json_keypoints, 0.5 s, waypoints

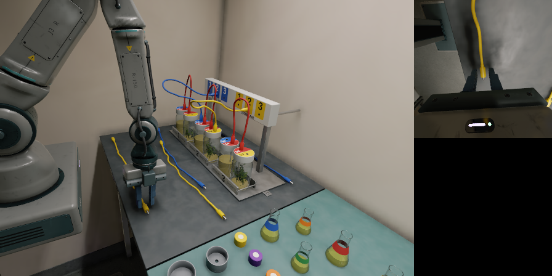R 332 -67 27, -7 -10 -99, 100 5 -7, 26. Base. Camera 231 -598 495, 44 79 -43, 89 -46 6
{"arm": {"points": [340.6, -54.9, 146.3, 309.5, -67.8, 28.9, 355.2, -65.3, 25.5]}, "base": [0.0, 0.0, 0.000]}

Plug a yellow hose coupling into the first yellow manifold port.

{"arm": {"points": [339.8, -56.2, 132.9, 309.0, -69.0, 15.3, 354.8, -66.5, 12.0]}, "base": [-0.1, 0.0, 0.000]}
